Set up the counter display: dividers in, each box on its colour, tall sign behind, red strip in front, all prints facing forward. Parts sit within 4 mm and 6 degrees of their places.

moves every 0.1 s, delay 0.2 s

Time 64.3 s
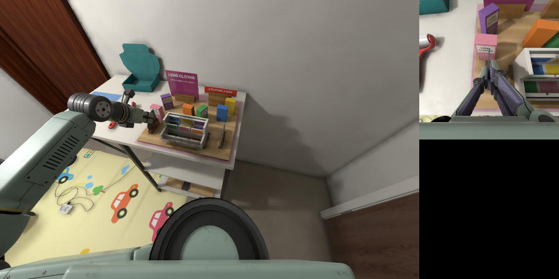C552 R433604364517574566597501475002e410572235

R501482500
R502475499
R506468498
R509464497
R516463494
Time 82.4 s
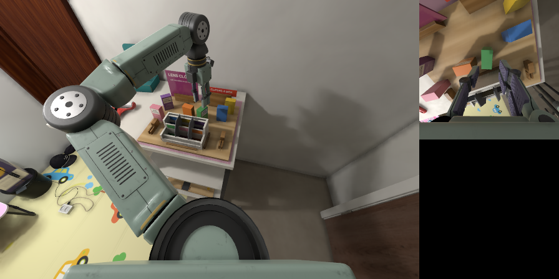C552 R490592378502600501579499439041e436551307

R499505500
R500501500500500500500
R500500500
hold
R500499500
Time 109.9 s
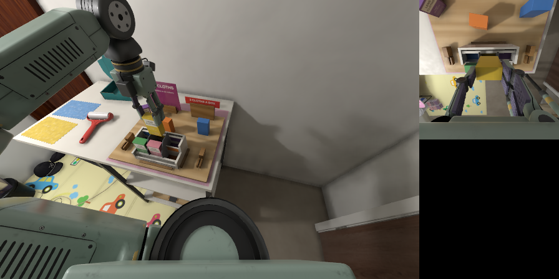C552 R452577335500600500597500474049e417541256

hold
R500500500
R500502500
R500508500501500500500
R500515500
R500522500
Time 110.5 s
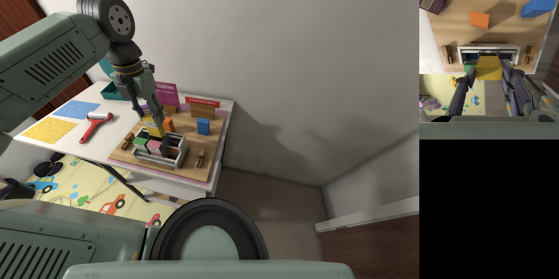C552 R452579335500600500597500475049e417542255

R500526500
R500524500
R500520500
R500513500
R500507500
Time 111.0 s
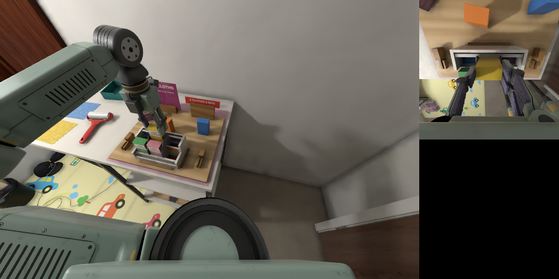C552 R452592335500600500597500475049e415548254

R500503500
hold
hold
R500500500500500500508
hold
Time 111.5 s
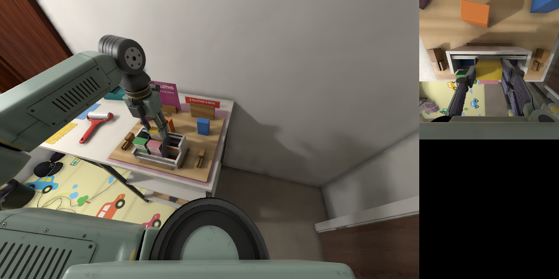C552 R452594335500600500597500475049e414549254

hold
hold
R500499500
R500493500
R500486500
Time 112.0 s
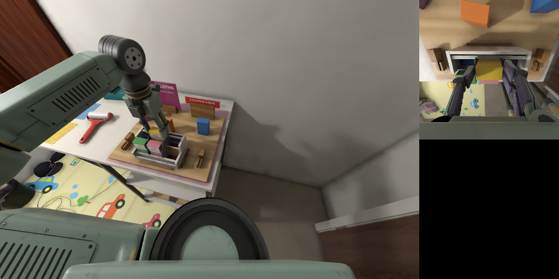C552 R452594335500600500597500475057e414549254

R501475500
R502467501500502500484
R506468504500507500500
R511475507500513500500
R518484511500519500500
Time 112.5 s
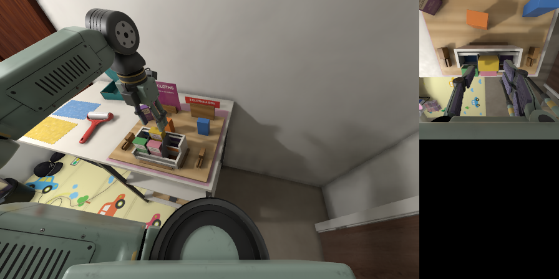C552 R452582335500600500596500473056e416544255

R524491514500525500500
R526497515500529500500
R527499516500530500500
R528500517500531500500
R528500517500531500500
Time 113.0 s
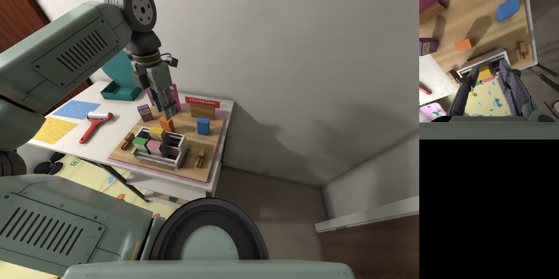C552 R465575343500600500572500430041e419543271

R528501516500531500500
R528501516500531500500e513498527
R528500517500531500500e515491522
R528499516501531500500e515495524
R526503515501529500500
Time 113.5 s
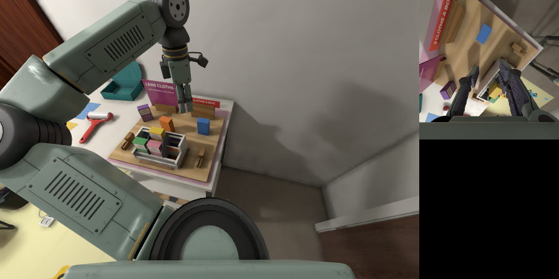C552 R479575351500600499526499404041e424544285

R524508515501526500500
R518516511500520500500
R513525507500514500500
R507534504500508499500e497514504
R502538502e494505495
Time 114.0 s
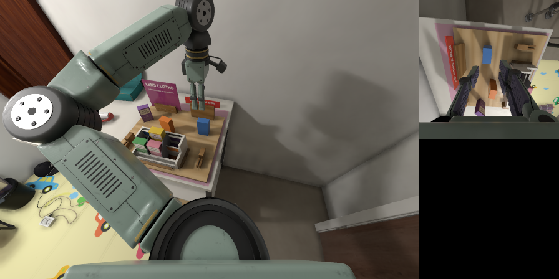C552 R492582359500600500478499403041e431548299

R500532500e494502493
R500522499501500500500
R500511500
hold
hold
